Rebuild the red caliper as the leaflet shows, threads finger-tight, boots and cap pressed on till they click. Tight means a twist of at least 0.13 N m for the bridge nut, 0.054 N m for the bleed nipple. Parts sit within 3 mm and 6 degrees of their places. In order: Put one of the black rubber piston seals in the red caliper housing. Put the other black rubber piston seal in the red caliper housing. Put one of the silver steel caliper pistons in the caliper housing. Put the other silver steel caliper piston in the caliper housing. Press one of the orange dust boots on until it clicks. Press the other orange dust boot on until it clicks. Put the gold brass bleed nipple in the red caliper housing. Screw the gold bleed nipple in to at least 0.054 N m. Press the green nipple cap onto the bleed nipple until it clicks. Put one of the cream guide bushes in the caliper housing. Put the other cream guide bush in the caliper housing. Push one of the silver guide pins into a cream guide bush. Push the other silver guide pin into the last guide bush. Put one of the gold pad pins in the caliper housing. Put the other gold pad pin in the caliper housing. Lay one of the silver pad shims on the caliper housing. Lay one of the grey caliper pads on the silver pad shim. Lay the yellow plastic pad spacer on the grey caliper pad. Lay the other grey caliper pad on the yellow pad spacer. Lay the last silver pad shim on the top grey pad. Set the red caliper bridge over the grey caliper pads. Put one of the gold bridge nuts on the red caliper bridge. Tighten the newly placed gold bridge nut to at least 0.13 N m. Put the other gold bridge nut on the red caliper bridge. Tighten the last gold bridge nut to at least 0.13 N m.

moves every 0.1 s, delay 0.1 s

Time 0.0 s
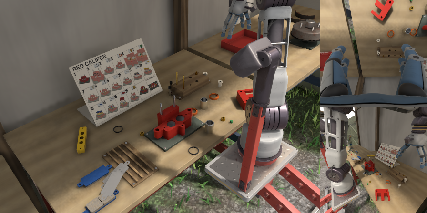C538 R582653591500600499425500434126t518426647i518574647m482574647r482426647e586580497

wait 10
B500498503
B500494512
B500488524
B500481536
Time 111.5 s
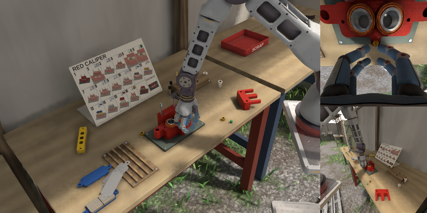C538 R518715493499600501575500566014t518485647i518515647m482515646r482485647e552565480

R496500513i500501500
R489499510
R486499508i500502501
R484501500t502508498
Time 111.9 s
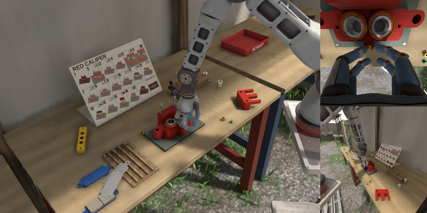C538 R517715498499600500575500566020t517478648i518514646m482515646r482485647e553565484

R486501490t502509497
R492500487t501504499
R500499488t501500500
R506500488t500498501
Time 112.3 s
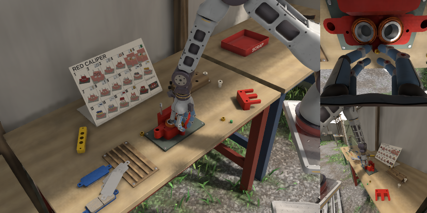C538 R513715495499600500575500566016t519487646i518520648m482515646r482485647e551567482

R510501488i500493498
R515501500t499499500i500490497
R519501513i500489497
R510500517i500496499
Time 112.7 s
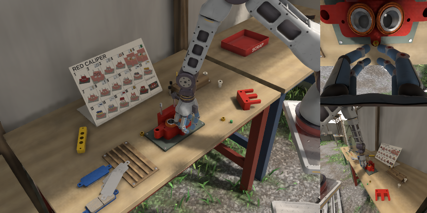C538 R518715493499600501575500566014t519485647i518515647m482515646r482485647e552565480

R497500513i500501500
R489500510
R485499508
R485500500t502508498
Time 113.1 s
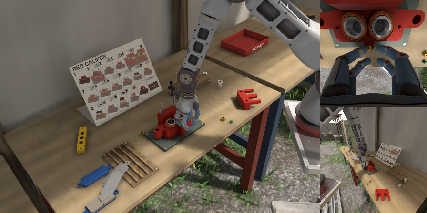C538 R517715498499600500575500566020t517478648i518514646m482515646r482485647e553566484

R486500490t502508498
R492500487t501504499
R500500488t501500500
R506500488t499498500
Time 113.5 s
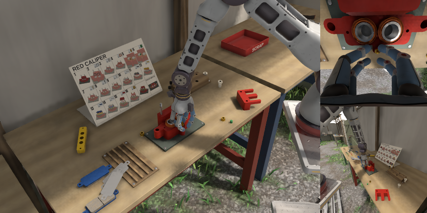C538 R513715495499600500575500566016t519487646i518519647m482515646r482485647e551567482

R510501488i500493499
R515501500i500490498
R519500513i500489497
R510500517i500496499
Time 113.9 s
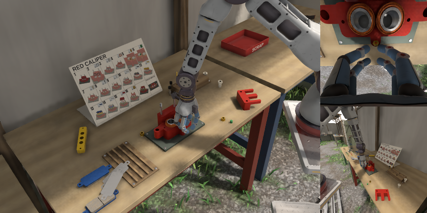C538 R518715493499600501575500566014t518485646i518515647m482515646r482485647e552565480

R497500513i500501500
R489500510t501502500
R486500508t502504500
R485501500t502509498
